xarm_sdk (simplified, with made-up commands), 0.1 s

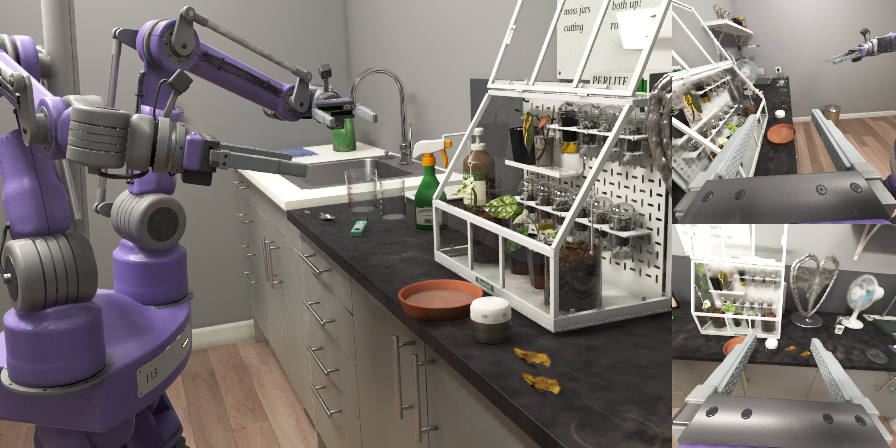R 383 -241 1200, 87 44 -25, 45 -89 -2, 80. L 370 333 1199, 48 -87 -12, -88 -48 0, 80. Camera 630 -1161 1340, -20 95 -23, 98 19 -7
right.set_servo_cartesian([383.5, -241.0, 1200.1, -176.2, -75.8, 22.9])
right.set_gripper_position(850)
left.set_servo_cartesian([369.7, 333.1, 1198.9, -177.8, -83.0, -63.5])
left.set_gripper_position(850)

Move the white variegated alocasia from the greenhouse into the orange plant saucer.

right.set_servo_cartesian([384.2, -241.0, 1200.3, -176.2, -75.8, 22.9])
left.set_servo_cartesian([376.2, 330.0, 1197.1, -177.0, -82.0, -64.3])
left.set_gripper_position(744)
